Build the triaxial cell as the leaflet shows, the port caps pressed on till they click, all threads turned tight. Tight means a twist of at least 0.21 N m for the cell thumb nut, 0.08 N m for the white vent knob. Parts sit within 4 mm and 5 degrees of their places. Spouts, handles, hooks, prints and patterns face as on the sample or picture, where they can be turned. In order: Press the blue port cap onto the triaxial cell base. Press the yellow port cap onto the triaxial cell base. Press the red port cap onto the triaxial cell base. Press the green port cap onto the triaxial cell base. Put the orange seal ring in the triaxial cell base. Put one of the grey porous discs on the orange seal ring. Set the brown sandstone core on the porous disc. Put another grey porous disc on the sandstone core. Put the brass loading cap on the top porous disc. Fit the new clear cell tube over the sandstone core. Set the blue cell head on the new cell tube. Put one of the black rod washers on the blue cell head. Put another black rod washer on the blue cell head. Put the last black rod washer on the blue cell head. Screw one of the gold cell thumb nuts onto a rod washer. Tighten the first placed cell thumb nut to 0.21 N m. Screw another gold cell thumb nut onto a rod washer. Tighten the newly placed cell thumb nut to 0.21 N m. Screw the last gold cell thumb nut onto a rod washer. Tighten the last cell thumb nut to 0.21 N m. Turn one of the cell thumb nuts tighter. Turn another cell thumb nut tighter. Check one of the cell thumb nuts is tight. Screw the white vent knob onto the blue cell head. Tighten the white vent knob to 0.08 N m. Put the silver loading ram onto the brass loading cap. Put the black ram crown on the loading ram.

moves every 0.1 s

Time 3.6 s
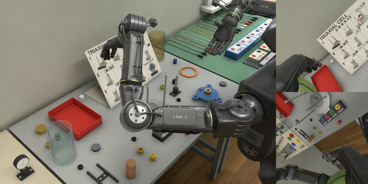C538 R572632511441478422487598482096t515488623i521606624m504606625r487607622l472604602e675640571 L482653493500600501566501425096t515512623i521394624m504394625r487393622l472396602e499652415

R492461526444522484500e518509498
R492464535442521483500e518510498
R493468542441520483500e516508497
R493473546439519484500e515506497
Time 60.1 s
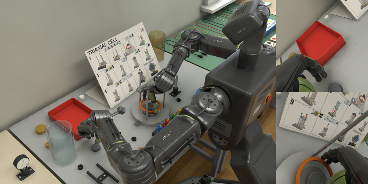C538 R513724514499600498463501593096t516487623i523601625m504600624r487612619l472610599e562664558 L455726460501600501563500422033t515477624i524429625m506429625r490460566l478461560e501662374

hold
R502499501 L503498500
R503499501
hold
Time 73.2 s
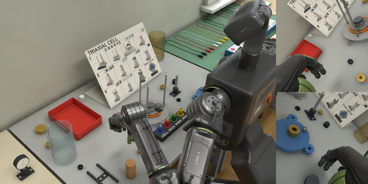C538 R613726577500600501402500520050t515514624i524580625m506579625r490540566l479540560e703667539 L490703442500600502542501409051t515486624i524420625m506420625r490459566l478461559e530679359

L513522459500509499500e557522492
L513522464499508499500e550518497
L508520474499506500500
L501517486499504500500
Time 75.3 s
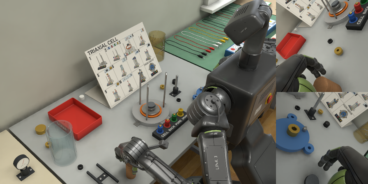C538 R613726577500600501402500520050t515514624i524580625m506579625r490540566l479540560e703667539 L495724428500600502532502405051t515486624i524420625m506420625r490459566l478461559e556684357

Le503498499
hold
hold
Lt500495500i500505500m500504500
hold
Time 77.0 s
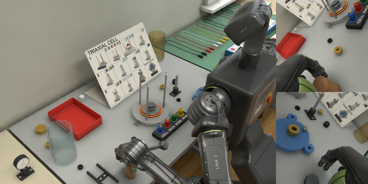C538 R613726577500600501402500520050t515514624i524580625m506579625r490540566l479540560e703667539 L495725427500600502532502405032t515477624i524431625m506429625r490459563l479461556e556683356

L499498501t501488497m500506498l501499498
L499497501r500500497l500499498e500494498
L500492501e500487496
L500486501t500488498r500499497l500500498e499486496
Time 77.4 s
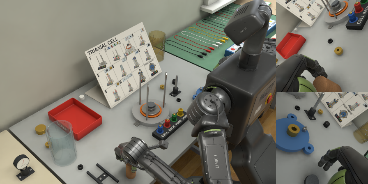C538 R613726577500600501402500520050t515514624i524580625m506579625r490540566l479540560e703667539 L494723427500600502532502405032t515477624i524431625m506429625r490459560l479460554e556681356

L498478505
L496467511500498500500t501487497i499507498m500507498r500499498l500499498
L493461519500495500500t501486497r500499498
L492462526500494500500l500499499e465492502
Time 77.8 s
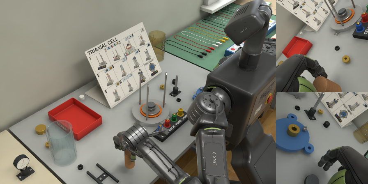C538 R613726577500600501402500520050t515514624i524580625m506579625r490540566l479540560e703667539 L493710432500600502535502407031t515477624i523432625m506430625r490458557l478459552e549676355

L492463532500494500500r499499499l500499499
R499500501 L491464535500493500500
L493464537500492500500
L497464538500492501500
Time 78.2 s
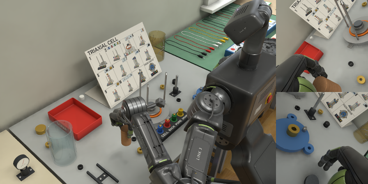C538 R613726577500600501402500520050t515514624i524580625m506579625r490540566l479540560e703667540 L490694446500600502545501410031t515477624i523432625m506430625r490457556l478458551e527669358

L501465538500493500500
L505466538501493500500
L508466538501492500500
L511467538500492500500
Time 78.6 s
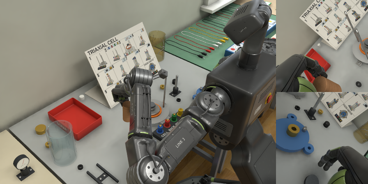C538 R613726577500600501402500520050t515514624i524580625m506579625r490540566l479540560e703667539 L492679462500600501554501416031t515477624i523432625m506430625r490457556l478458551e504660371

L512468539500492500500
L513471541500492500500
L515474542501493500500e470465556
L517478543501493500500e479462555
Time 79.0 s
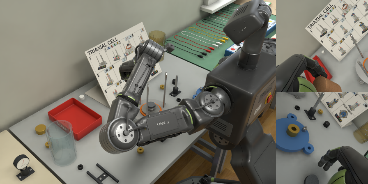C538 R613726577501600501402500520050t515514624i524580625m506579625r490540566l479540560e703667539 L498666480500600501563501422031t515477624i523432625m506430625r490457556l478458551e486646394

L518483543500492500500e485463557
L520489544500492500500e491466560
L522496543500492500500e496471559
L522503542500493500500e501476557
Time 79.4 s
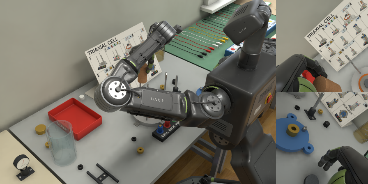C538 R613726577500600501402500520050t515514624i524580625m506579625r490540566l479540560e703667539 L506662499500600500572500431031t515477624i523432625m506430625r490457556l478458551e482631420

L521513538501494500500
L518523532501495500500
L513534524500496500500
L508542514
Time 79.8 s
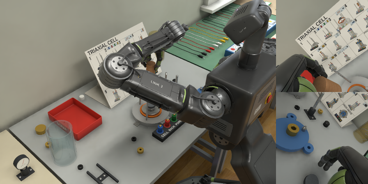C538 R613726578500600501402500520050t515514624i524580625m506579625r490540566l479540560e703667539 L514672514499600500578500437031t515477624i523432625m506430625r490457556l478458551e483628441

L503547506501499500500
L500548501e494522511
L500547499e494522509
L500545499e495523509
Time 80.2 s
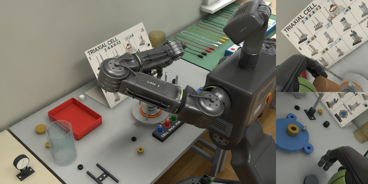C538 R613726577500600501402500520050t515514624i524580625m506579625r490540566l479540560e703667539 L515693516499600500578501438031t515477624i523432625m506430625r490457556l478458551e480638447

L500537499
L500526499
L500514499
L499505498
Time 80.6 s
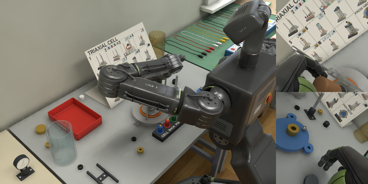C538 R613726578500600501402500520050t515514624i524580625m506579625r490540566l479540560e703667539 L515706516499600500578501438031t515477624i523432625m506430625r490457556l478458551e479645450

hold
hold
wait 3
L499498498
hold
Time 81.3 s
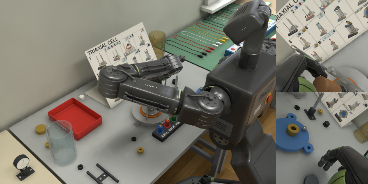C538 R613726578500600501402500520050t515514624i524580625m506579625r490540566l479540560e703667539 L514706515499600500578501438031t515477624i523432625m506430625r490457556l478458551e479645449

hold
hold
R500504499 L500502500500500499500
R501509499501500501500 L501505500500500498500
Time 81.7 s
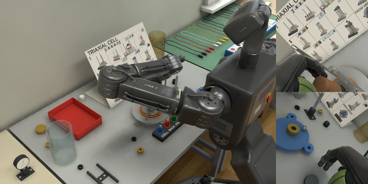C538 R613727577500600501402500520050t515514624i524580625m506579625r490540566l479540560e703667539 L515707515499600500578500438031t515477624i523432625m506430625r490457556l478458551e479646449

R501514500 L500506499
R501517500501500501500 L500506499
R501514499e500502500 L500504499
R500510499e500504500
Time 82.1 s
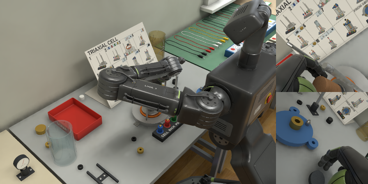C538 R614734578499600502402499520050t515514624i524580625m506579625r490540566l479540560e703667539 L515709515500600500578500438031t515477624i523432625m506430625r490457556l478458551e478647449

hold
R499501499
hold
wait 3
R499498499
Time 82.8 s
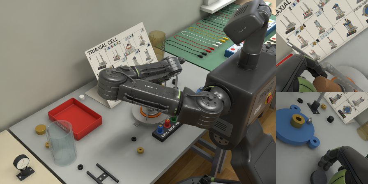C538 R614736578499600502402499520050t515514624i524580625m506579625r490540566l479540560e703668540 L515709515500600500578500438031t515477624i523432625m506430625r490457556l478458551e478647449

hold
hold
Lt502486497i500506499
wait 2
Rt500505500i500495500m500495500 Lt501493499i499503499m500503499
L499500499t499500500i499500500m500501500
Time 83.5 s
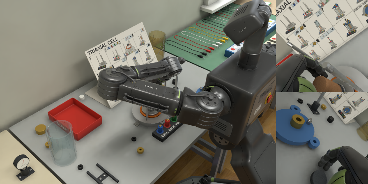C538 R614735578499600502402499520049t515515624i524579625m506579625r490540566l479540560e703668540 L515709515500600500578500438032t515477624i524431625m506429625r490457556l478458551e478647449

Rt500505500i500495500 L499499499t500502500i500498500m500498500
Rt500504500i500495500m500496500 L499497499t500504500i500496500m500496500
Rt500504500i500495500m500496500 L500490499t500510500i500488500m500489500r500501502l500501501
Rt500504500i500495500m500496500 L500481499t500513500i500486500m500488500r500501504l500500503
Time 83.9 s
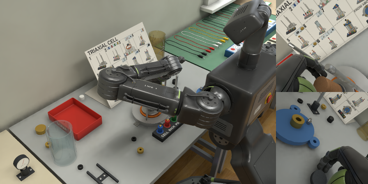C538 R614735578499600502402499520036t515521624i524572625m506572625r490540566l479540560e703668540 L515707515501600500578499438042t515482624i524426625m506424625r490458556l478458551e478646449

Rt500504500i500495500m500496500 L499466499t500509500i500490500l500501503e503478493
Rt500499500i500495500m500496500 L499454499r500501507l501502506e505471491
R500499499t500502500i499499500m500499500 L499447499m500499500r500501505e507470490
Rt501508498i499499499m500499499r500500499l500500499 L497446499r500501505l500500503
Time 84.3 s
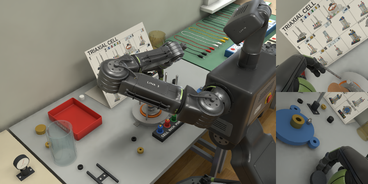C538 R614735578499600502402499520034t515520625i524568626m506569625r490540566l479540560e703668540 L515689515501600500578500438060t515491624i524416625m506416625r490459564l478461557e480635445

Rt501514497i499497499m500498499r500500497l500500497 L490448497500499500500l500500502
Rm500496499l501500497 L480455495500497500500
R499497499i499494499m500494498r500500497 L465476491500496500500
R499494499r500500497l501501498 L453498488500495500500
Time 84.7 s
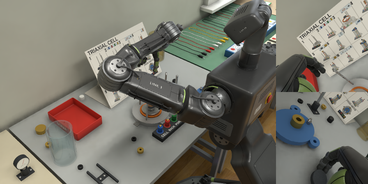C538 R614735578499600502402498520032t515524624i524570625m506571625r490540563l479540557e703668539 L507671513501600501580500441060t515491624i524416625m506416625r490460566l478461559e481630436

R497489499500501500500l501500498 L449514487500495499500l501500501
R495484499r500500497l500500498 L449521488500495500500e495520470
R485479501500503500500i500494499r500500497l500500498 L451523488500494501500
R474475505500505500500 L452522488500494500500
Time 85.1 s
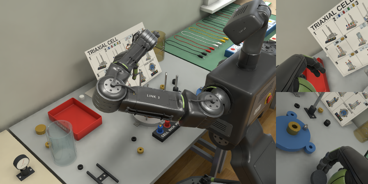C538 R611729577499600502403498523031t515523624i524570625m506570625r490540560l479540554e703668540 L485679507501600501585499447060t515491624i524416625m506416625r490460566l479461560e479639423

R464473506500505499500r500501497l500501498 L451522488500495500500
R457473505500506499500 L450523488500495501500
R453475502500506500500 L450523489500494501500
R451476498501506501500t500510498r500501499l500501499 L451523488500494500500e501510487
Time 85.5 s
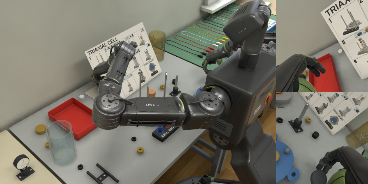C538 R593717578499600501405498530031t515523624i524570625m506570625r490541557l478541552e692665561 L463689502501600500589499454060t515491624i524416625m506416625r490460566l479461560e478648415

R451477493501506500500 L452522487500495500500
R452477487500506500500 L452521488501495501500
R454478481500505500500r499502499l500500499 L452522488500494501500
R456479477500505501500e442476535 L452522488500494501500
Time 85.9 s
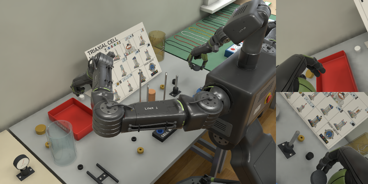C538 R571707572499600501407499537031t515523624i524569625m506570625r490542556l478542551e670658581 L442699496501600500593499462060t515491624i524416625m506416625r490460566l479461560e479652412

R459479472500505501500e438472528 L452522488501495500500
R463478468500505500500e435471521 L453521488501495500500
R467478463500505500500e433471513 L453521488500495501500
R471477460500506501500e434470505 L453521489500495501500
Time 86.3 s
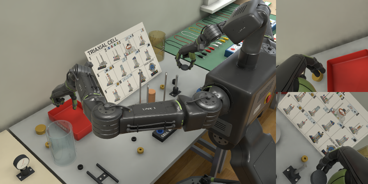C538 R554698558499600500410499544031t515523624i524569625m506570625r490543556l478542551e642645591 L420709491501600500595499469060t515491624i524416625m506416625r490460566l479461560e478656415

R477475458500506501500e437468497 L453522488500494501500
R481473458500506500500e441467490 L454521489501494501500
R482472461500506500500e446467484 L456519490501495501500
R482473466499506500500e454470480 L460519491500495500500
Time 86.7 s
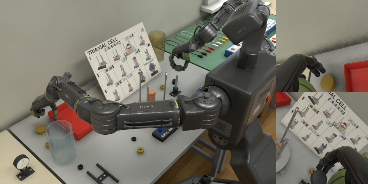C538 R545687539499600500414499552031t515523624i524569625m506570625r490543556l478542551e616631587 L399718485500600501597500477060t515491624i524416625m506416625r490460566l479461560e476661425

R479473471499507500500 L474517495
R476473475500507500500 L489514500
R472472476500506501500 L497507501501499501500
R469472476500506501500
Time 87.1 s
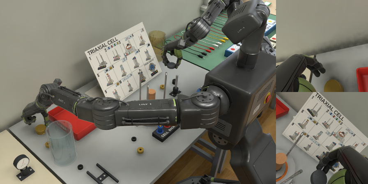C538 R534676526499600499420500560031t515523624i524569625m506570625r490543556l478542551e599620576 L390725483500600501598500480060t515491624i524416625m506416625r490460566l479461560e476665433

R466474477500506500500 L502498501500500501500
R464479478500506500500e468487467
R465497479500506501500t502510498e467495469
R471517482500505501500e467506476
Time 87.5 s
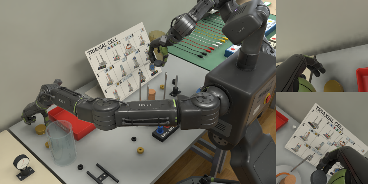C538 R519669516499600499426500567031t515523624i524569625m506570625r490543556l478542551e584615562 L390725483500600501598501481060t515491624i524416625m506416625r490460566l479461560e476665433

R483535490500503501500e474514487
R495546497e481519497
R501549500e484522501
R502545500e485521501
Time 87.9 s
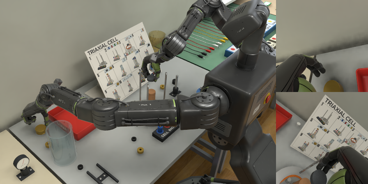C538 R513688513499600499428500569031t516523624i524569625m506570625r490543556l478542551e575622559 L390725483500600501598501480060t515491624i524416625m506416625r490460566l479461560e476665433

R502534500
R502521499
R502509500
hold
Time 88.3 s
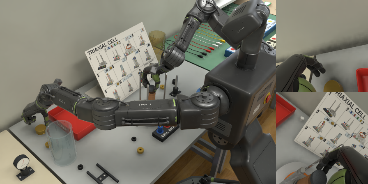C538 R514699512499600498428500569031t516523624i524569625m506570625r490543556l478542551e572627559 L390725483500600501598501480060t515491624i524416625m506416625r490460566l479461560e476665433

hold
hold
Rt500510498i499494498
R502499500 L503498500
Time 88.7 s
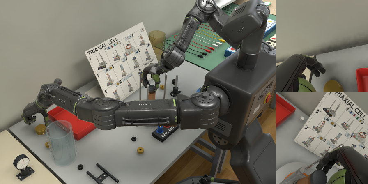C538 R514699513499600498428500569031t516523624i524569625m506570625r490543556l478542551e572627559 L391725483500600501598501480060t515491624i524416625m506416625r490460566l479461560e476665433

R503499500 L504497500
R503498501 L503497500
hold
hold
hold
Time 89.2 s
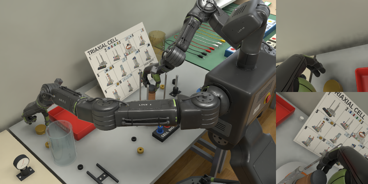C538 R514698513499600498428500569031t515523624i524569625m506570625r490543556l478542551e572627560 L391724483500600501598501480060t515491624i524416625m506416625r490460566l479461560e476665432

R502499499 L502504500
R502500498499500500500 L502510499
R502503498 L502516499
R501506500 L502519499
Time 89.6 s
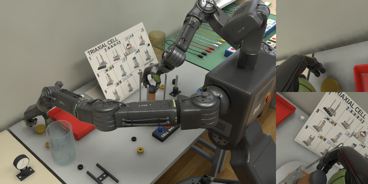C538 R514699512499600498428501569031t515523624i524569625m506570625r490543556l478542551e572628560 L391729483500600501598500480060t515491624i524416625m506416625r490460566l479461560e476667433

R501507500 L502515500
R502505500 L502510500
R502502500
hold
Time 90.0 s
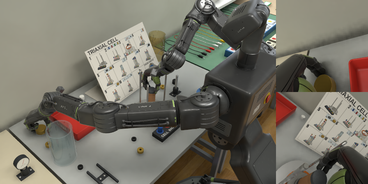C538 R514701512499600498428501569031t515523624i524569625m506570625r490543556l478542551e571629560 L391735483500600501598501480060t515491624i524416625m506416625r490460566l479461560e476670434

L502498500
hold
Rt500508499i499496500m500496500 Lt500495500i500505500m500505500
R502500500t500503500i500499500m500499500
R502499500t500499500i500501500m500501500 Lt500495500i500505500m500505500
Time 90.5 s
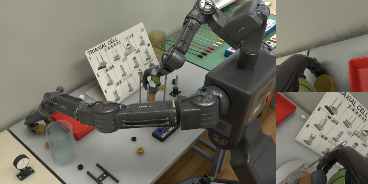C538 R514701512499600498428501569032t515523624i524570625m506570625r490543556l478542551e571629560 L391735483499600501598501480053t515487624i524420625m506419625r490460566l479461560e476670434

Rt500497500i500503500m500503500 Lt500496500i500505500m500505500
R502497500t500495500i500505500m500505500 Lt500496500i500505500m500505500
R502490500t500492500i500509500m500509500r500498504l501499504 Lt500496500i500505500m500505500
R501480500t500494500m500507500l500499503 Lt500496500i500505500m500505500
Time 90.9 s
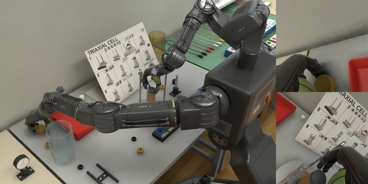C538 R514700512499600497428501569043t515518624i524575625m506576625r490543556l478541551e572628560 L391735483500600501598501480044t515484624i524425625m506425625r490460566l479461560e476670434

R502467502500499500500m500504500r500498507l501498506 Lt500501500i500501500m500501500
R506456504500496500500r500500504l500500503e519478504 Lt500493499i499504499m500503499r500500499l500500499
R515454512500489500500r500500504l500500503 Lt501484498i499507499m500506498r500500497l500500497
R524460520500482500500l500500502 Lt502478496i499510498m500509497
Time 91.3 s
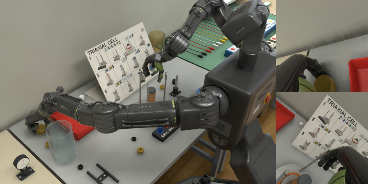C538 R517683515499600498422501563051t515514624i524580625m506580625r490541563l478540557e581620564 L391735483500600501598501480042t515483624i524426625m506426625r490460565l479461559e476670434

R532474529499475499500r500500502 Lr500500497l501500497
R537488533499470499500r500500502 Lt501479495i499512498m500511497r500500497l501499498
R539499532499468499500l501500501 Ll501499498
R539506529500468500500r500499501 Lr500500497l500500498
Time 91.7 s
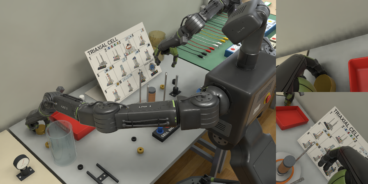C538 R531676529500600498403500526051t515514624i524580625m506580625r490541565l478540558e607627583 L391735483500600500598501480040t515481624i525426626m506426625r490460561l479460555e476670434

R539512524500468500500 Ll500500498
R539516520499468499500l500499501e560535516 Lr500499497l500500498
R539520518499468499500 L501496499
R539524516500467500500 L501493499t502479495r500499498l500499498
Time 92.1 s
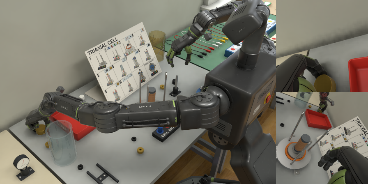C538 R548683539500600498402499479051t515514624i524580625m506580625r490540566l478539559e633643591 L391735483500600501598501480040t515482624i525427626m506426625r490459558l479460553e476670434

R540527512500467500500 L501487500
R540529510499468499500 L504480501
R539531509499468499500 L513470503500501501500r500499499l500499499e498481485
R539532508500467500500 L524463505500503501500
